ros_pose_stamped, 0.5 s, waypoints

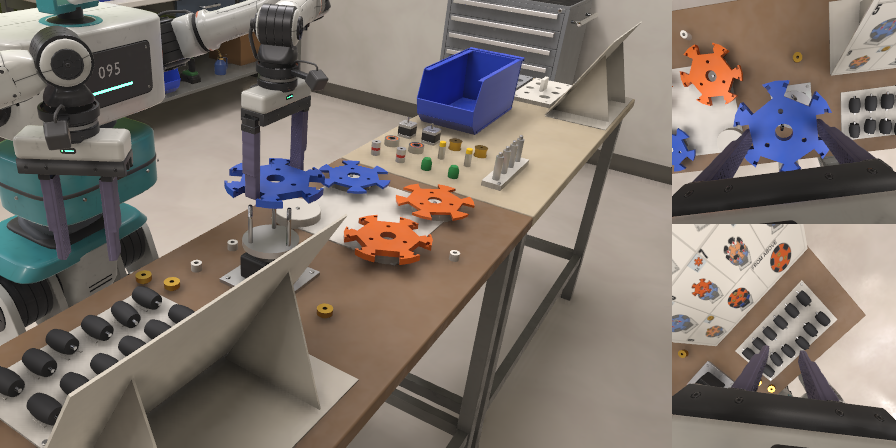R 370 -265 1052, 0 0 -100, -84 -54 0, 55. L 438 79 1047, -1 0 -100, -5 -100 0, 115. Base. Camera 1008 -764 1520, -41 78 -48, 87 49 6
right_pose: {position: {x: 0.3700, y: -0.2655, z: 1.0523}, orientation: {x: 0.877, y: -0.480, z: 0.001, w: 0.002}}
right_gripper: {position: 0.0547}
left_pose: {position: {x: 0.4382, y: 0.0792, z: 1.0466}, orientation: {x: -1.000, y: 0.023, z: 0.005, w: 0.002}}
left_gripper: {position: 0.1148}
base: {forward: 0.0000, left: 0.0000, turn_left: 0.000}

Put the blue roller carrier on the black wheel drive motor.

right_pose: {position: {x: 0.3697, y: -0.2655, z: 1.0526}, orientation: {x: 0.877, y: -0.480, z: 0.001, w: 0.001}}
left_pose: {position: {x: 0.4489, y: 0.0497, z: 1.0354}, orientation: {x: -1.000, y: 0.027, z: 0.000, w: -0.002}}
left_gripper: {position: 0.1050}
base: {forward: -0.0003, left: 0.0001, turn_left: 0.000}
